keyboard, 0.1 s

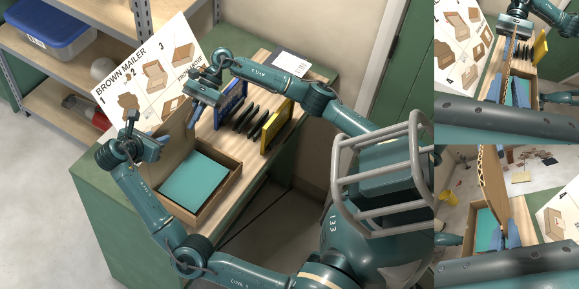R -84 1211 965, -45 57 -69, -83 0 55, 7. L -152 1140 866, 46 57 68, 83 -1 -55, 20. Base. Camera 1393, 0 81 59, 100 0 0

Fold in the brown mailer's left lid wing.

R> f2 x7 L> a8 r1 s12 q1 z2
